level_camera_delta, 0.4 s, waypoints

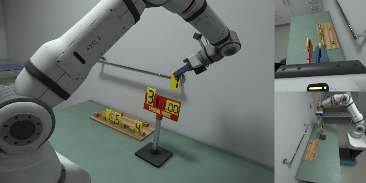R 184 155 790, -59 64 48, 63 0 77, 4. Base. Camera 540, 3 30 95, 100 -10 0

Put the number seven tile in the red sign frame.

R448503469500500500496 B500500500
